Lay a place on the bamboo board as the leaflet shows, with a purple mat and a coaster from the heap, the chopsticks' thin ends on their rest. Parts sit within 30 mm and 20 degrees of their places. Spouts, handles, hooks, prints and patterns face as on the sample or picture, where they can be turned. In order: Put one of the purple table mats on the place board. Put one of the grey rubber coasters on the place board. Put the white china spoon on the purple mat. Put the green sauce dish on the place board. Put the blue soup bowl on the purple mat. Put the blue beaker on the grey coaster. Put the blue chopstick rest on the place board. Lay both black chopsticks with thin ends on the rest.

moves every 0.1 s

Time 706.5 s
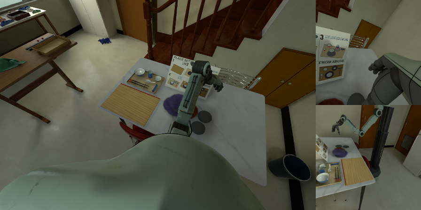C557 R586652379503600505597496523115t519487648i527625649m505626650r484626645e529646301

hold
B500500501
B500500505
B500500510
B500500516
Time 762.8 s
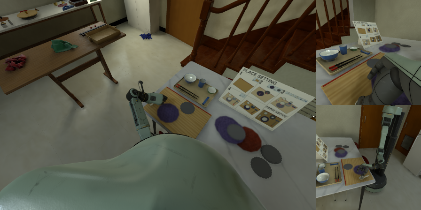C557 R509687386531580551593485466035t519519649i520595651m508552592r487549579e491657284

Rt500475501i508526501m498526549
Rt500473499i510526498m498564553
Rt500479497i509517497m501563535
Ri505507498m502546512
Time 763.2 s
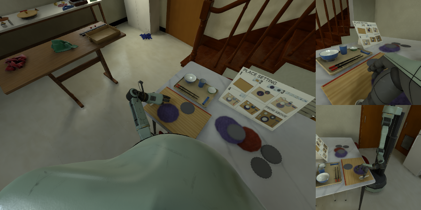C557 R509687386531580551593485466107t519490648i529621651m507612650r487549579e491657284

Rm502521500
hold
hold
R515500502498495499500t500504501i500501500m500499500
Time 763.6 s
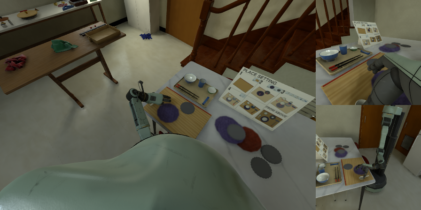C557 R510687387531580551593485468115t519487647i531623650m508625650r487549579e491657284

R530500505496490497500t500509501i500497500m500495500
R539499506495487496500t500512501i500493500m500491500
R542498506494485495500t500512501i500490500m500490500
R543499506494484495500t500511500i500490499m500489500
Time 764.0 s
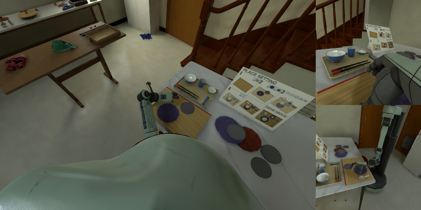C557 R527686389525583550597477489095t520500649i530614650m508615650r487549579e498660278

R544499507494484495500t500511500i500490500m500489500
R544498507494485495500t500512500i500490500m501489500
R544498507495485495500t500512500i500489500m501489500
R543498507495485495500t500511500i500489500m500489500
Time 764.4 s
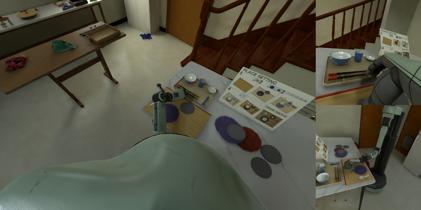C557 R546686393519586547595471515067t520515649i530600650m509601650r487549579e505662273

R543499506494485495500t500509500i500489500m500489500
R543498507494484494500t500509500i500489500m500489500
R543498507495484495500t500508500i500489500m500489500
R544499507495485495500t500509500i500489500m500489500
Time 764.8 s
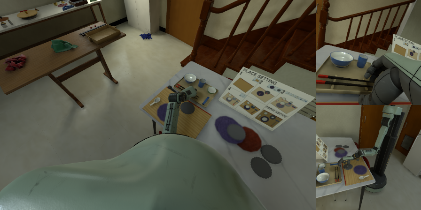C557 R565686395515589542586467540043t520525649i530587650m508588650r487549579e511662273

R544498507494485495500t500509500i500489500m500489500
R543498507494485495500t500510500i500495500m500490500
R543498507494484495500t500503500i500495500m500495500
R544498508494484495500t500504500i500496500m500497500
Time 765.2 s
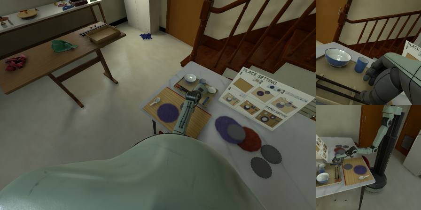C557 R584685398512592536571466562025t520534649i531578650m508577650r487549579e521659278

R544498508495485495500i500498500
R543498507495485495500t500507498i500497499m500496499r500500498
R542498507494485495500t500502500i500499500m500499500r499500500
R540499507494486495500
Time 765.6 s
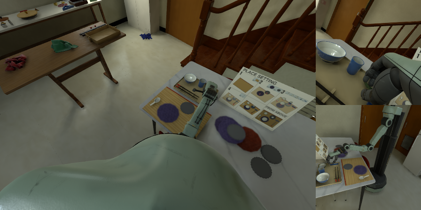C557 R603685401511595530552469579018t520538648i531575650m508575649r487549579e534653287

R536500507495487496500
R529503506497490497500r500500501
R522505505498493498500
R511504503499496499500
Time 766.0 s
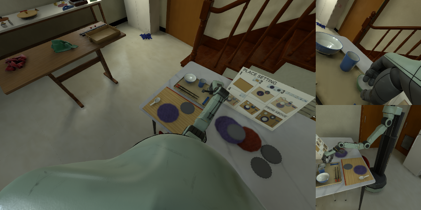C557 R614687404511596527539471587019t519537649i531575650m508575650r486549580e545644293

R504500501500499499500
hold
hold
R504508502
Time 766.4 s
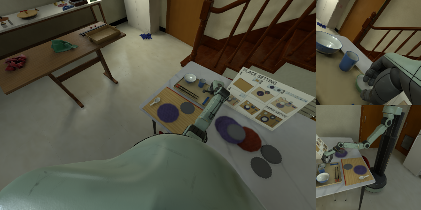C557 R615687404512596527538471588019t519537649i531575650m508575650r486549580e546643294

R509515503500501500500
R509517503
R505516504
R502512504
